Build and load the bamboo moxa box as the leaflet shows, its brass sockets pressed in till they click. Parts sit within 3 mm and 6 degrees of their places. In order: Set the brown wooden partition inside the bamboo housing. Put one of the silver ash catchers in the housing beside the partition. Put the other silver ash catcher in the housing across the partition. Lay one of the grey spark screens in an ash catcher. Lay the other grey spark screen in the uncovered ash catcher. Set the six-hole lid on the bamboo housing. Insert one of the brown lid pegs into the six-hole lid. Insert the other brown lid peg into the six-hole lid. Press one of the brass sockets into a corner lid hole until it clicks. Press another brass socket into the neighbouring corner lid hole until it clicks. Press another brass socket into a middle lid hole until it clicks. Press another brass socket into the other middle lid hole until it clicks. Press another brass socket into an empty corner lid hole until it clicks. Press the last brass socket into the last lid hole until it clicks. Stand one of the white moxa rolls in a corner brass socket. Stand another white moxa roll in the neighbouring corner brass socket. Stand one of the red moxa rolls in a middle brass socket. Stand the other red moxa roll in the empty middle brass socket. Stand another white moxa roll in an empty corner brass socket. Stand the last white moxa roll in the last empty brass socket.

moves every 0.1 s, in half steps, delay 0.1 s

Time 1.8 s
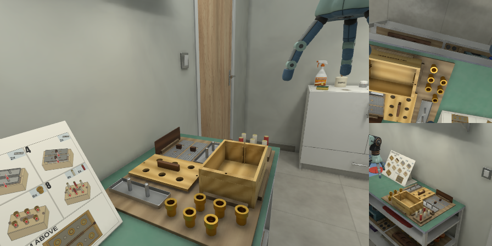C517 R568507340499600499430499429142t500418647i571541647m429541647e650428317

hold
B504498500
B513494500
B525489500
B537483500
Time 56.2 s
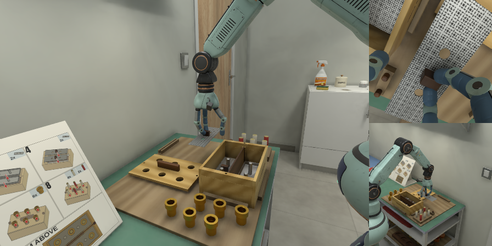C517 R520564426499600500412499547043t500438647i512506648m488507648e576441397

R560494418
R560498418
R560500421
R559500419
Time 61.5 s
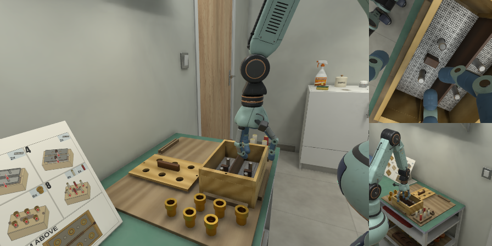C517 R546569389499600500412500548051t500438647i517510647m483510647e584429381

R486482505500510500500t500516500
R464482513500524500500t500515500
R441486518500540500500t500511500
R420496521500554500500t500512500
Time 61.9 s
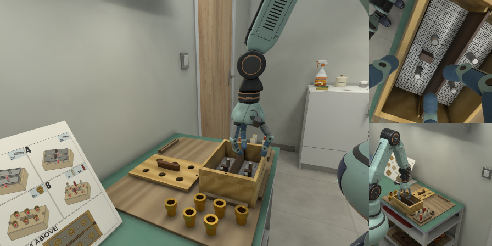C517 R540566391499600500420500560050t500454647i523513647m477513647e584430381

R410504524500560500500t500513500
R407508527500562500500t500513500
R408508528500562500500t500503499i497498499m504498499
R408510528501564502500t500508497i488493495m512493495
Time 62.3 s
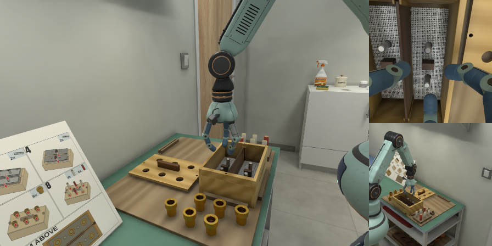C517 R521566397500600499455501589041t500468647i524514647m476514647e573438384

R408510526501564502500t500504500i500501500m500500499
R408508526501562502500i503502501m496502501
R407510527501562502500
R410520527501562502500m497502501
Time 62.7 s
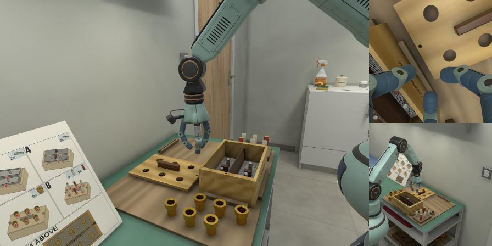C517 R500568403500600499502501600035t500473647i521513646m478512646e562451387

R411530526501560502500
R428542521500550503500
R448550515500536503500
R472542509501520502500i501500500
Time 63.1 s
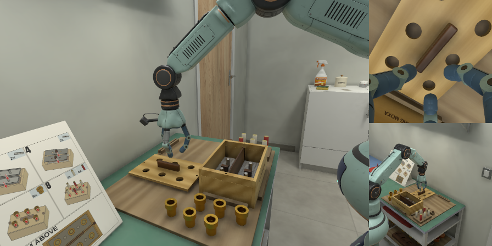C517 R483576408500600499542501591038t500473647i523513647m477514646e552468390

R488528504
R497514500501502502500
hold
hold
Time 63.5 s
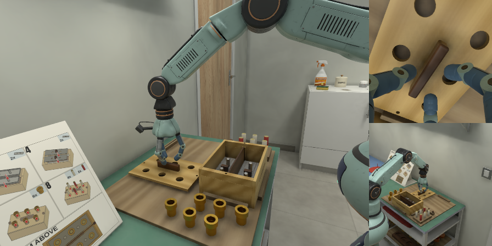C517 R480581409500600499548501588038t500473647i524513647m477514646e551471390

hold
R500514500t500513500i490494500m510494500
R500528500
R500528500t500504499i495497500m505497500
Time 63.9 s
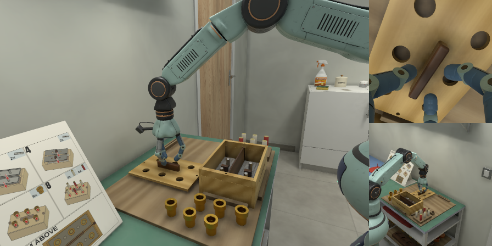C517 R480583409500600499548501588028t500479647i520511647m480511647e550473390

R500520500t500507496i490495495m509495495
Rt500518490i480488486m520488487
Rt500527483i471482476m529482477
R500500500t500527483i476482480m524482480
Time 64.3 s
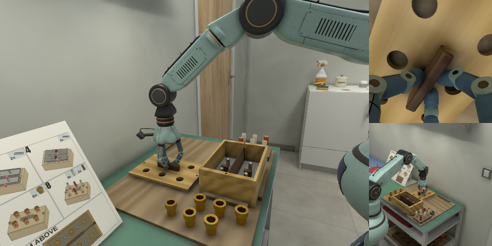C517 R480587409500600499548501588009t500483646i507508642m493508642e549475391

Rt500529482i482482484m518482484
Ri482481484m517481484
R500498500i483480484
R500490500t500527483m517480484
R500476500
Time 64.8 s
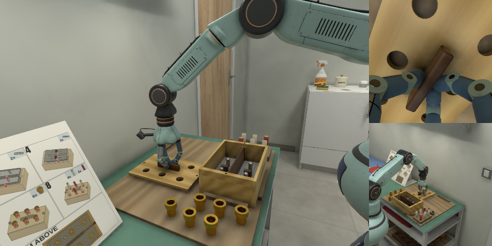C517 R480586409500600499548501588007t500484645i505508642m495508642e549474390

R500452500
R502432499500498500500t500528482i484479484m515480483
R509416498500492500500
R519410495500484500500i485479484m515479484
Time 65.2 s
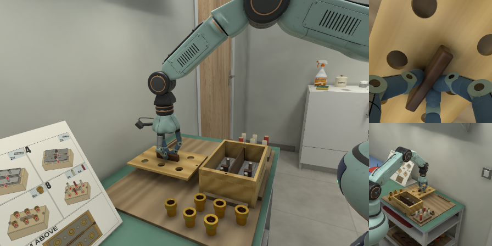C517 R481573409499600500545501589007t500483645i505507642m494507642e553465389

R543422490500468500500
R562442485499450498500t500529482i487479485m514479485
R572464482499442498500
R575480482500440500500
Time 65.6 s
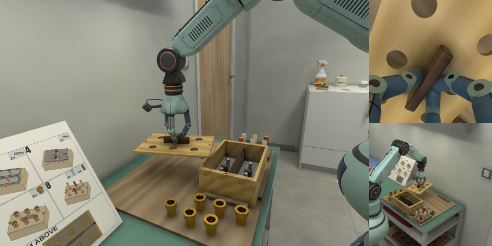C517 R493560406499600499513501599007t500483646i506507642m495507642e563449387

R576490481500438500500t500529481i488478486m512479485
R576496481500438497500
R576500481500440497500
R576500481499438498500t500530481i489478487m511478486
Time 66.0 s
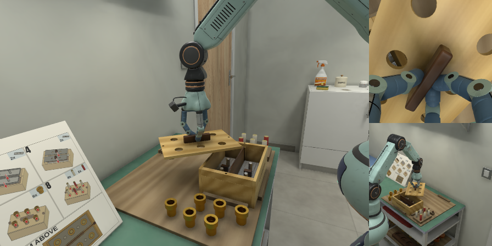C517 R510559401499600500467500594007t500483646i506507642m494507642e573438384

R576498481499438498500
R575498479499440498500t500530480i490478487m510478486
R574498481500440500500
R571500483500442500500i491477487m509478487
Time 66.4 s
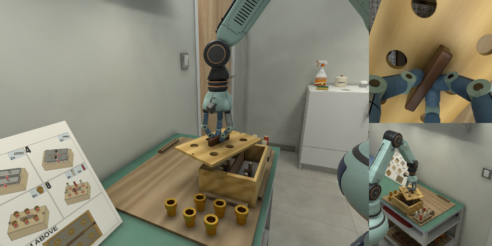C517 R527559397499600500428499569007t500483646i506506642m494506642e583431382

R557508486500452497500
R540516489500466497500i493477487m508478487
R521522494499482498500
R509522498
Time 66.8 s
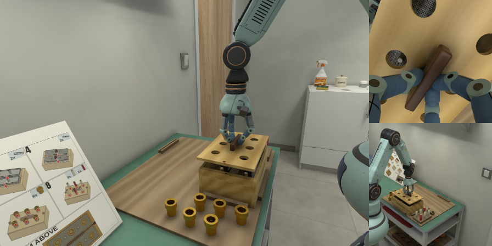C517 R536562394499600500412500547007t500482646i506506642m494506642e585429381

Rt500531479i493478488m507477487
R500502500
hold
hold
R498504501
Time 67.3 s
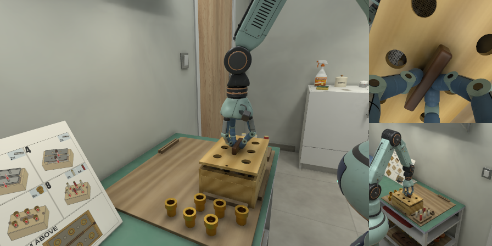C517 R536564394500600499412500547007t500482646i506506642m494506642e584430382

R497508500500498500500
R497512500
R498514501
R500514500
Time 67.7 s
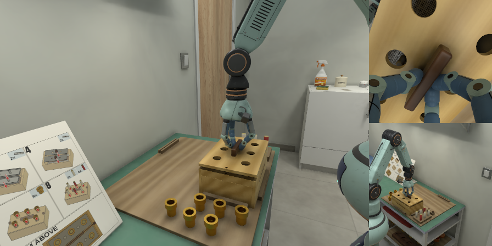C517 R536566394500600499412500547007t500482646i506506642m494506642e582431383

R500512500t500532478i494478489m507478488
hold
R500504500
hold
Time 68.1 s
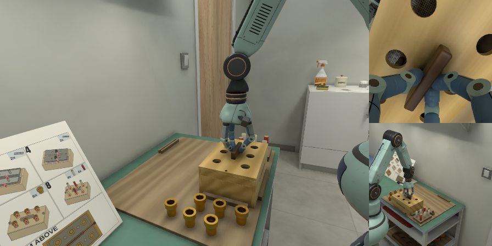C517 R536568394500600499412500547008t500481646i506506643m494506643e581432383

hold
Rt500518491i496489495m505489495
R500502500t500500501i499500500m501500500
R500500500t500498500i502501500m498501500
Rt500496500i503502500m496502500
Rt500495499i509504501m491503501
Rt500494500i513505503m488504503
R500488500t500498500i511504503
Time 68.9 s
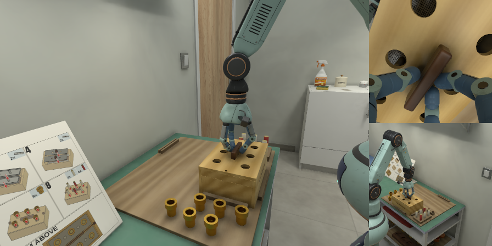C517 R536567394500600499412500547026t500475646i516511644m484510644e581432383

R500476500
R501466502i503501501m497501501
R501462507m498501501
R502468526500494500500i501500501
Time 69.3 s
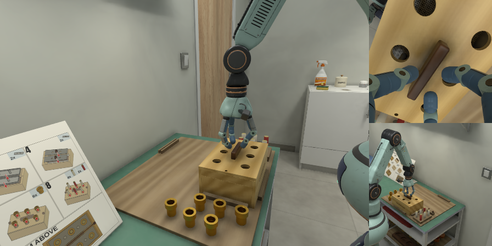C517 R536561395499600499411500546031t500475646i520512646m480512646e586428382

R502480552500486500500
R505492578500482500500
R507498596500478500500
R506500602500474500500
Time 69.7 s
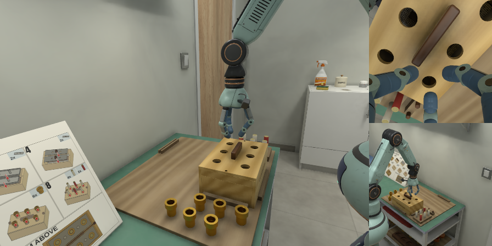C517 R537558411499600499406500534032t500475646i521512647m479512646e588429388

R506504602502474499500
R507514601503476500500
R507526596503476500500
R505546585502478499500
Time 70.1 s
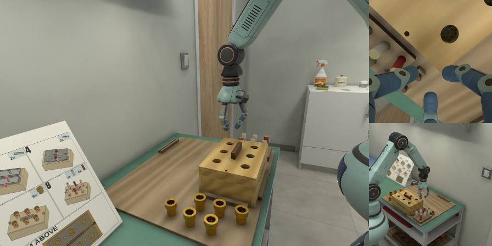C517 R539561433499600499401499515032t500475646i521512647m479512646e587434399

R504566570500482500500
R504576548501488502500
R502574526503494500500
R500554510
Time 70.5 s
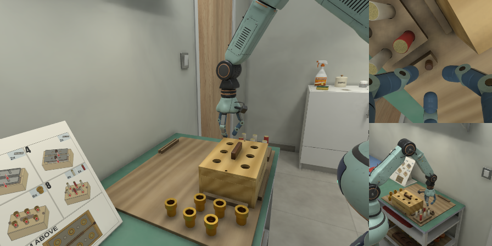C517 R540576444499600499400499506032t500475646i521512647m479512646e581445410

R500534503
R500514500
hold
hold
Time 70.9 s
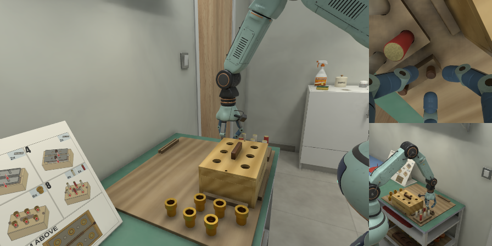C517 R540581445499600500400499506032t500475646i521512647m479512646e579448411

hold
R499520498t500504500i496497500m504498500
R499536498
R500526500t500504500i496497500m504498500
Rt500504500i495497500m504498500
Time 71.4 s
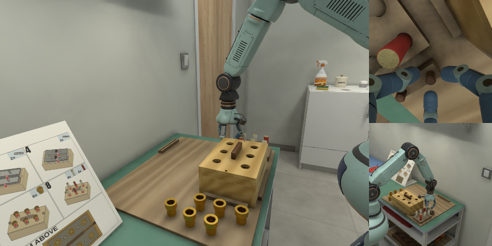C517 R540586445500600500400500506025t500479646i518510647m482510646e577451413

Rt500504500m504498500
Rt500504500i495498500m504498500
Rt500504500i495497500m504497500
Rt500504500i495497500m504497500
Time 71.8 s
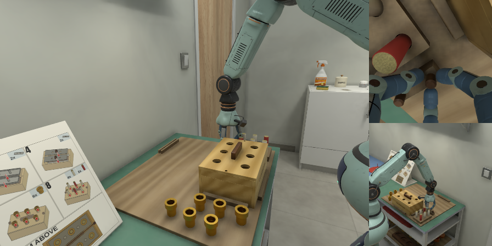C517 R540586445499600500400499506015t500484646i513508647m486508646e577451413

Rt500504500m504497500
R500498500t500499500i498499499m501500500
R500490500t500505497i491495494m508496495
R500476500t500511494i484491489m515492490
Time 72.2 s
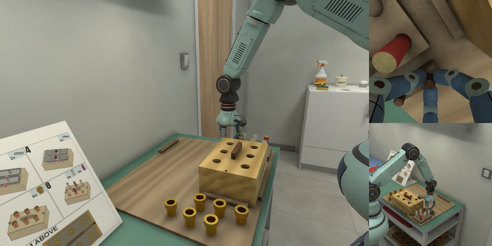C517 R540585445499600500400499506011t500485647i511506647m488507647e577451413

R500452497i485492491m513492492
R499430493i487492492
R496418478
R492416458
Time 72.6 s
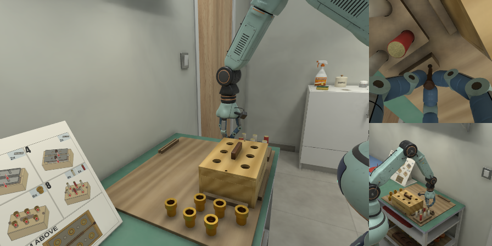C517 R540573443499600500400499506008t500486646i510505646m490506646e583442407

R488428436t500512494i485492491m514492491
R484444421t500513493i483490489m516491490
R481456411t500515492i481489487m518490488
R482466405
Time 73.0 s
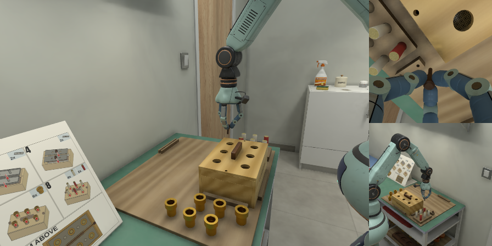C517 R537559429499600500400499506008t500487645i509505646m490506646e587432394

R482476402
R481484401
R479486402
R481488401
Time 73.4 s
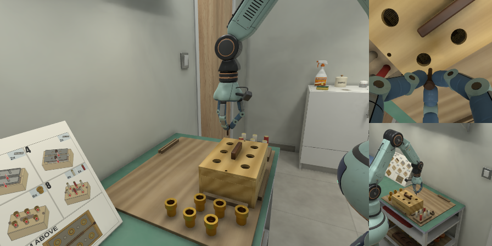C517 R532554407500600500400499506007t500487645i509505646m490506646e588428384

R481490401
R481492401
R481498401
R482508405
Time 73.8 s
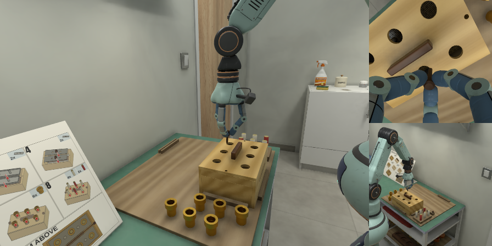C517 R528551385500600500400500506007t500487645i509505646m490506646e587426375

R485526418i482489488m517489488
R489540440
R494536469
R497526490t500512494i485491490m514490491
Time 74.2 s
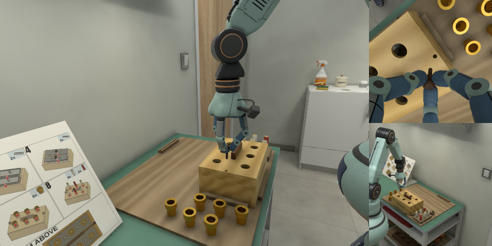C517 R525558369500600500400500506007t500487645i509505646m490506645e581430370

R499514498t500510495i487493493m511492493
R500506500
hold
Ri487492492
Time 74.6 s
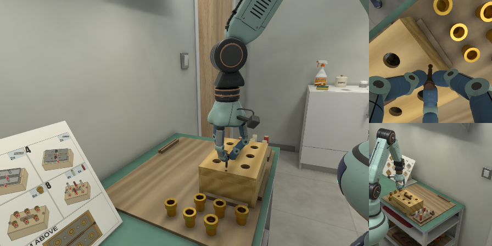C517 R524560368500600500400500506008t500487646i509506646m490506646e579431370

hold
R497504500500500497500
R497512500502500496500
R499520498
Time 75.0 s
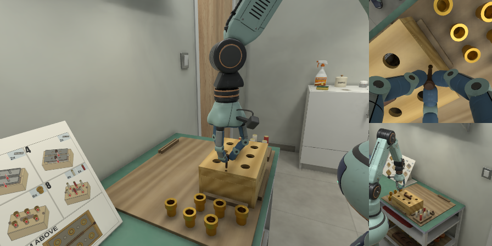C517 R524562368501600500400501506008t500487646i509505646m490506646e578432370

R500522500
R500512500
R500504500
hold
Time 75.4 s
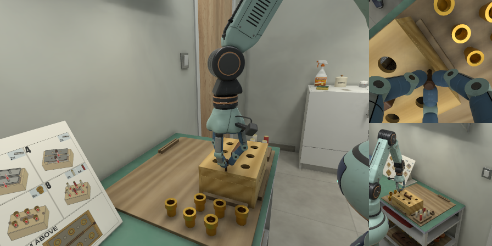C517 R524565368501600500400501506008t500487646i509505646m490506646e576433370

hold
R500508500
R500516500
R500520500
R500518500
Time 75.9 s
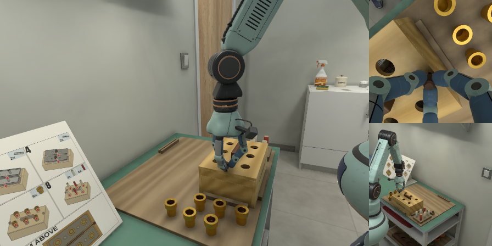C517 R524567368502600500400501506008t500487646i509505646m490506646e574435370

R500512500
hold
Rt500512494i486491491m513491492
Rt500513493i484489489m515490490
Rt500511495i487491492m512492493
R500502500t500504499i495497498m504497498
R500500500t500499500i501501500m499501500
Rt500497500i503502500m497502500
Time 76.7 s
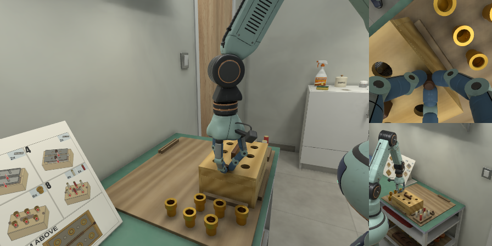C517 R524568368501600500400501506009t500486646i510506647m489506646e573435370

Rt500495500i504503500m496502500
Rt500489500i511507500m490506500
R500498500t500492500i510505500m492505500
R500488500t500496500i507504500
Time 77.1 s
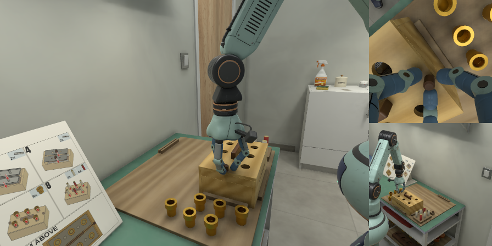C517 R524568368501600500400501506028t500476646i518511646m481511646e573435370

R501476502m498501500
R501466502m499500501
R502462509
R506472531
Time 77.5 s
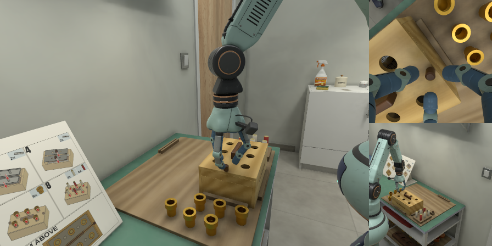C517 R524562369501600500400501506032t500476646i521512646m479512646e578432370

R513484556500498500500
R519494579500496500500
R521496595
R523500601500498500500
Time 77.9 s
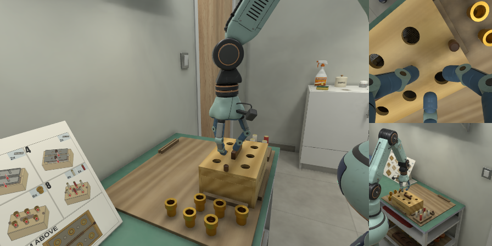C517 R528559385501600500400501504032t500476646i521512646m479512647e582430377

R524500603500496500500
R525500600
R525500600503498500500
R524502603503498500500
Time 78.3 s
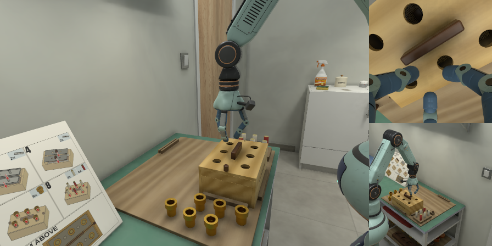C517 R534559408500600500400500502032t500476646i521512646m479512647e585430387

R523502601500496500500
R523504601
R523508601501498502500
R523516601501498502500
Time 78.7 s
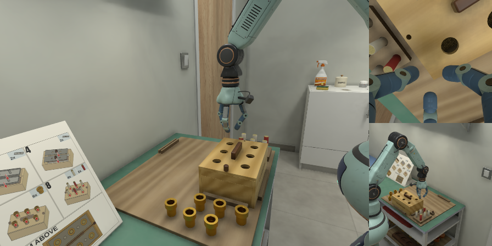C517 R539560430500600499400500499032t500476646i521512646m479512647e587433397

R523524598503496500500
R521540592
R518554582500498500500
R513564559
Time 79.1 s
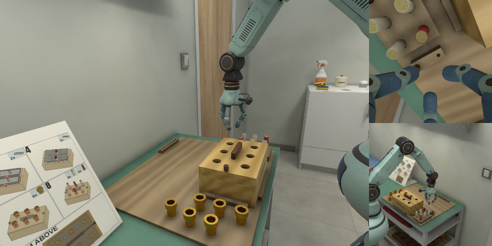C517 R545569450499600499400499497032t500476646i521512646m479512647e586442410

R508568537
R504554518
R501536504
R500516500
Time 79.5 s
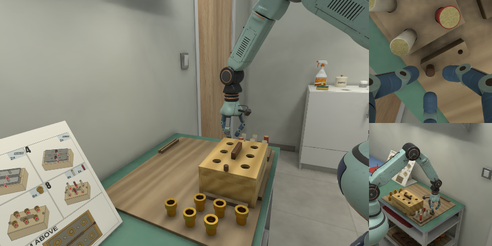C517 R546580456499600499400499497032t500476646i521512646m479512647e583450417

hold
R500500500
R500500500
R500502500t500504500i496498500m505498500
R500518500
R500532500t500504500i496498500m505498500
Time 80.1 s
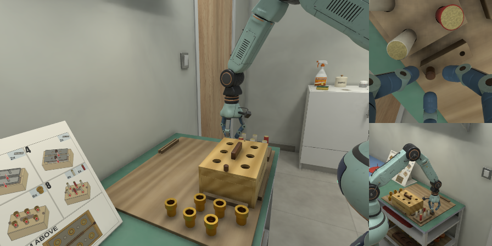C517 R546582456499600500400499497029t500478646i520512646m481511647e582451418

R500524500t500504500i496497500m505497500
Rt500504500i496497500m505497500
Rt500504501i496497500m505497500
Rt500504501i496498500m505497500
